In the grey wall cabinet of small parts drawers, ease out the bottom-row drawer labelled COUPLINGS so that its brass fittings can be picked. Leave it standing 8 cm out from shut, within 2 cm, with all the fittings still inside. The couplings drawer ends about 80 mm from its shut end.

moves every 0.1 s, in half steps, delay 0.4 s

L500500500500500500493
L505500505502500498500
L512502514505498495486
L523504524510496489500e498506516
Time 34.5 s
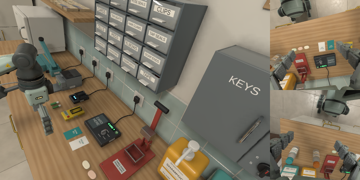C535 R484615244500600500435500576116e468594171 L435610344500600500435500576116e366589315

L531504533512494486489e498512526
L540502545517494482500e502514529
L548498554521494479491e501516533
L554494559524494475500e501518535
L553490561524494473491e499520534
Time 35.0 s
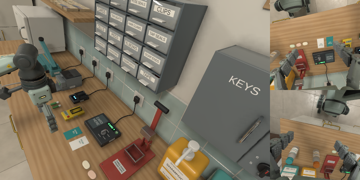C535 R484615244500600500435500576116e468594171 L439611348506600505433500574101e365590317

L552484559524494473500e501520533
L552480559524496473491e501520533
L550476556524498473500e503522533
L548472554524498473491e503524533
L547468552526498474500e502518525
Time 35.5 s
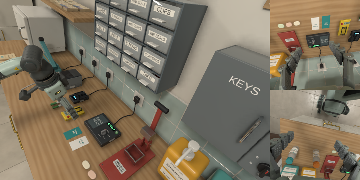C535 R484615244500600500435500576116e468595171 L453609363525593526429500570081e366594326

L545464550526500476500
L544460543526502476500
L544456539526504474500
L541454537524504473500
L539452532524504475500
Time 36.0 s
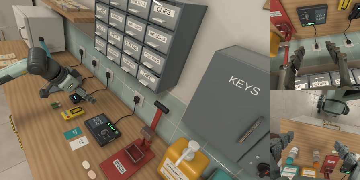C535 R484615244500600500435500576116e468594171 L466602378545576546427501569067e368600334

L538450528526506476500
L537448524526508476500
L531452519524508477500
L524458512519506481500
L519466505516506486500
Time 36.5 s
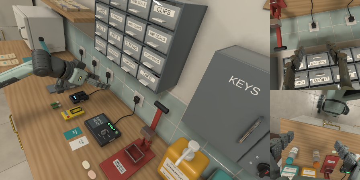C535 R484615244500600500435500576116e468594171 L478589388562552559430502571067e369602336

L514476502512504490500
L508486501507502493500
hold
hold
L502502502
